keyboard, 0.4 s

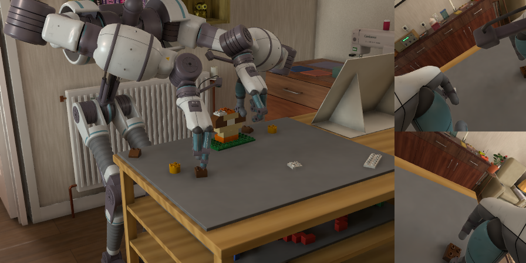R -1 484 1211, 0 100 0, 16 0 -99, 23, tips 21 28 153, 22 88 155, 9 54 93. L 151 426 1376, -3 100 1, -51 -3 86, 21, tips 24 -29 133, 25 -87 135, 9 -54 92. Base. Camera 546, -1 32 95, 100 2 0

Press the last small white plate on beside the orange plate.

L> d73 f38 s71 e8 l1
